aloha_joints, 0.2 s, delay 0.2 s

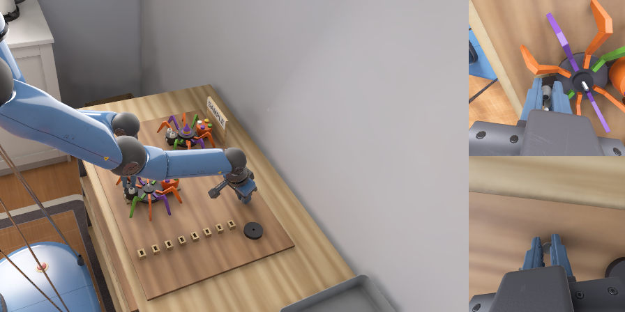R joints 1 38 38 8 -56 -21, 712 -203 29, 35 11 -93, 29 -96 0, 15. L joints -40 8 95 0 -103 105, 388 -46 65, 0 -1 -100, 91 -42 0, 16. Torso joints 699. Camera 117 -1018 1119, 40 62 -67, 88 -45 12
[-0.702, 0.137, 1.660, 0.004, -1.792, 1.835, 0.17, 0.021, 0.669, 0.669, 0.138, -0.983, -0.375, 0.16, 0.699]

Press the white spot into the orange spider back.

[-0.702, 0.137, 1.655, 0.004, -1.789, 1.835, 0.33, 0.022, 0.676, 0.650, 0.139, -0.970, -0.378, 0.00, 0.699]
